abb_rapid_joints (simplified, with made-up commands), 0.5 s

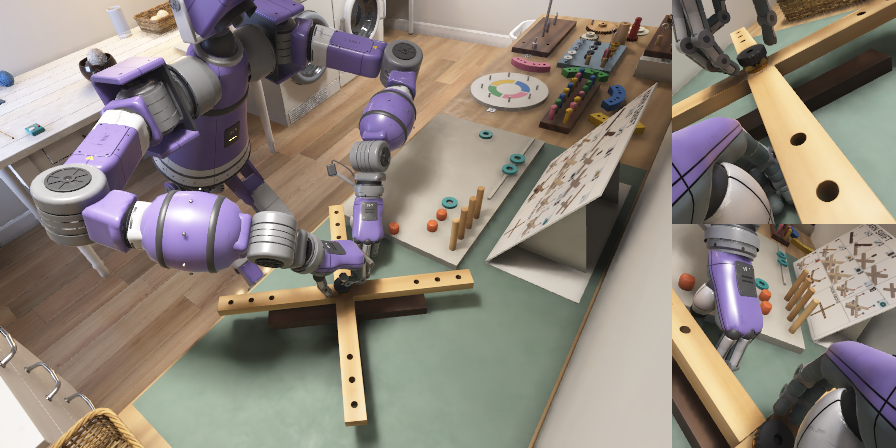R joints 129 56 -111 95 119 -45 -42, 539 -191 108, 0 0 -100, 41 91 0, 47, tips 15 16 124, 24 77 125, 6 77 125, -10 40 66. L joints 106 29 -100 104 61 -41 39, 471 -58 19, -13 -11 -98, -65 76 0, 20, tips 15 -29 124, 24 -64 126, 6 -65 125, -10 -40 66. Torso joints 387. Base. Camera 876 -542 736, -49 52 -70, 79 61 -10
T_ROB_R: MoveAbsJ [128.8,56.4,-111.4,94.6,118.7,-45.1,-41.7], v10, fine, tool0;
T_ROB_R: g_MoveTo 46.7;
T_ROB_R: Set_thumb [15.1,15.7,124.2];
T_ROB_R: Set_index [23.6,77.3,125.5];
T_ROB_R: Set_middle [6.4,77.5,124.7];
T_ROB_R: Set_ring [-10.1,40.4,66.0];
T_ROB_L: MoveAbsJ [106.3,29.2,-99.7,103.9,60.6,-41.1,38.8], v10, fine, tool0;
T_ROB_L: g_MoveTo 20.2;
T_ROB_L: Set_thumb [15.2,-29.3,124.1];
T_ROB_L: Set_index [23.9,-64.3,125.5];
T_ROB_L: Set_middle [6.2,-64.6,125.2];
T_ROB_L: Set_ring [-10.0,-40.4,66.3];
Set_torso [387.0];
Set_base [0.0,0.0,0.0];

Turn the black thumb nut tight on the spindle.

T_ROB_R: MoveAbsJ [119.9,36.8,-100.7,61.5,131.6,-89.5,-104.4], v300, fine, tool0;
T_ROB_R: g_MoveTo 46.8;
T_ROB_R: Set_thumb [14.8,15.1,124.2];
T_ROB_R: Set_ring [-10.1,40.4,66.1];
T_ROB_L: MoveAbsJ [106.4,29.2,-99.6,103.9,60.6,-41.1,38.8], v10, fine, tool0;
T_ROB_L: g_MoveTo 20.5;
T_ROB_L: Set_thumb [15.3,-29.2,124.1];
T_ROB_L: Set_index [24.1,-64.3,125.5];
T_ROB_L: Set_middle [6.2,-63.9,125.0];
T_ROB_L: Set_ring [-10.0,-40.4,66.4];
Set_base [0.0,0.1,0.0];
